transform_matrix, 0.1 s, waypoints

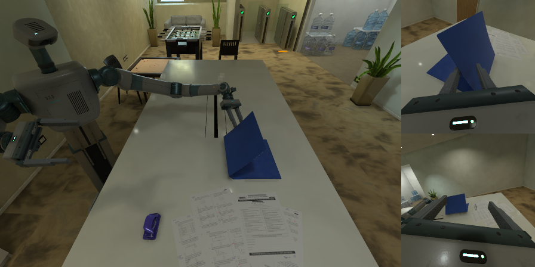R 563 -63 431, 60 80 -7, 73 -58 -36, 128. L 671 718 143, 80 -32 -50, -22 -94 26, 50. Camera 1192 -41 842, -57 50 -65, 67 74 -2
right matrix: 0.332 0.730 0.598 0.563 -0.164 -0.580 0.798 -0.063 0.929 -0.362 -0.073 0.431; gripper: 0.128
left matrix: 0.558 -0.219 0.800 0.671 0.094 -0.942 -0.323 0.718 0.824 0.256 -0.505 0.143; gripper: 0.050

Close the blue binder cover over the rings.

right matrix: 0.330 0.731 0.598 0.563 -0.165 -0.579 0.798 -0.064 0.930 -0.362 -0.071 0.432
left matrix: 0.553 -0.106 0.827 0.695 0.231 -0.934 -0.274 0.733 0.801 0.342 -0.492 0.135
